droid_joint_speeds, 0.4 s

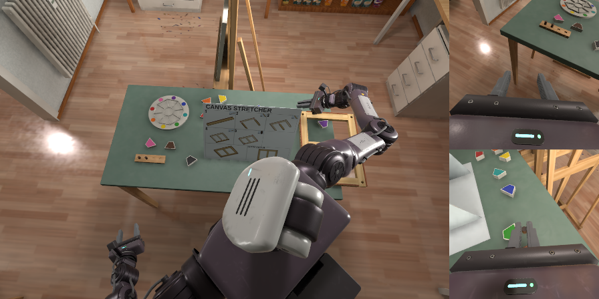R joints -41 63 31 56 -54 39 -161, 332 -650 98, 70 31 -65, 40 -91 0, 9. L joints 5 95 -69 122 25 -10 -113, 395 324 119, 74 -27 -61, -34 -94 0, 52. Torso joints 839. Base. Camera 85 92 1089, 30 -27 -92, -67 -74 0

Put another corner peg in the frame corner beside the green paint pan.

[0.22, 0.21, -0.75, -0.41, 0.45, 0.53, 0.18, 1.00, 0.00, 0.00, 0.00, 0.00, 0.00, 0.00, 0.00, 0.53, 0.000, 0.000, 0.000, 0.000]
